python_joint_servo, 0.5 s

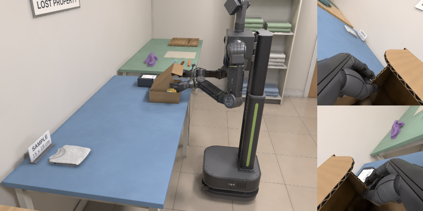R joints -3 21 -39 118 -60 -60 159, 489 -116 140, 90 42 -12, 41 -91 -5, 0, tips 12 34 104, 20 47 105, 2 46 104, -9 36 47, -18 35 43. L joints -5 16 -39 118 114 65 -21, 477 121 140, 94 -32 -12, -31 -95 4, 3, tips 12 -35 104, 19 -49 106, 5 -51 103, -9 -36 47, -18 -35 43. Torso joints 755. Base. Camera 227 1909 821, 17 -89 -42, -98 -19 -1
right.servo_j([-0.051, 0.359, -0.685, 2.063, -1.050, -1.049, 2.782])
right.gripper.move(0.000)
right.move_thumb(0.012, 0.034, 0.104)
right.move_index(0.020, 0.047, 0.105)
right.move_middle(0.002, 0.046, 0.104)
right.move_ring(-0.009, 0.036, 0.047)
right.move_little(-0.018, 0.035, 0.043)
left.servo_j([-0.093, 0.286, -0.680, 2.063, 1.990, 1.129, -0.362])
left.gripper.move(0.003)
left.move_thumb(0.012, -0.035, 0.104)
left.move_index(0.019, -0.049, 0.106)
left.move_middle(0.005, -0.051, 0.103)
left.move_ring(-0.009, -0.036, 0.047)
left.move_little(-0.018, -0.035, 0.043)
torso.move(0.755)
base.move(0.000, 0.000, 0.000)

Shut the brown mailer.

right.servo_j([-0.060, 0.371, -0.682, 2.063, -1.014, -1.037, 2.769])
right.move_thumb(0.016, 0.053, 0.097)
right.move_index(0.017, 0.036, 0.101)
right.move_middle(0.004, 0.035, 0.099)
right.move_little(-0.018, 0.035, 0.042)
left.servo_j([-0.102, 0.291, -0.679, 2.057, 2.017, 1.121, -0.369])
left.gripper.move(0.000)
left.move_thumb(0.014, -0.047, 0.099)
left.move_index(0.016, -0.033, 0.100)
left.move_middle(0.005, -0.052, 0.102)
left.move_ring(-0.009, -0.035, 0.047)
left.move_little(-0.018, -0.035, 0.042)
